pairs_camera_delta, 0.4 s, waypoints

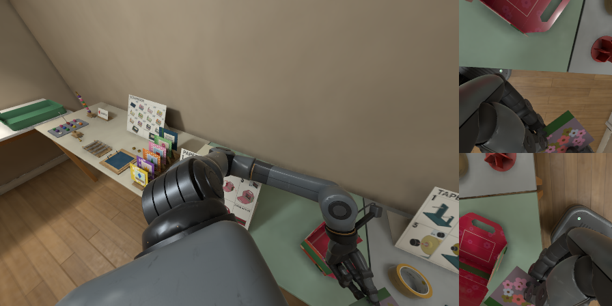R 360 375 311, -26 -37 89, 11 91 41, 0, tips 17 41 123, 24 54 124, 6 54 124, -13 42 57. L 326 333 357, 28 79 -54, 5 -57 -82, 0, tips 17 -39 123, 24 -51 125, 6 -52 125, -14 -43 56. Base. Head 65 43. Camera 764, 0 -73 -68

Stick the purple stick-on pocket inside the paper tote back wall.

R: position x=+0 y=+1 z=-1 thumb thumb_x=+2 thumb_y=+8 thumb_z=-3 index index_x=+0 index_y=-5 index_z=-2 middle middle_x=+0 middle_y=-4 middle_z=-2 ring ring_x=+0 ring_y=+1 ring_z=-1 | L: position x=+0 y=+1 z=+0 rotation rx=+0.1 ry=+0.0 rz=+0.0 thumb thumb_x=+2 thumb_y=-10 thumb_z=-3 index index_x=+0 index_y=+6 index_z=-2 middle middle_x=+0 middle_y=+3 middle_z=-2 ring ring_x=+0 ring_y=+0 ring_z=+0 | base forward=-10 left=-1 turn_left=+10.7 | head pan=-0.1 tilt=+0.0
